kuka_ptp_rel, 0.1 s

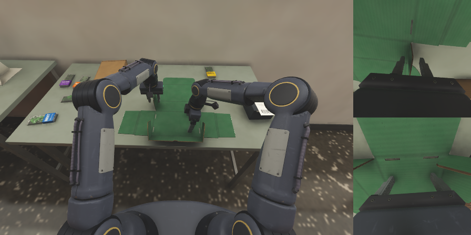R joints 1 52 23 81 -34 57 -56, 544 -65 816, 0 17 -98, -100 0 0, 99. L joints -12 59 -3 51 -20 65 17, 667 124 854, 14 0 -99, 0 100 0, 40. Torso joints 432. Base. Head 0 50. Camera 50 0 1441, 64 0 -77, 0 -100 0

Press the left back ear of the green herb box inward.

R: GRIP(99.9)
L: PTP_REL {A1 -0.03, A2 0.23, A3 0.03, A4 -0.51, A5 0.02, A6 0.28, A7 -0.04}
L: GRIP(16.1)
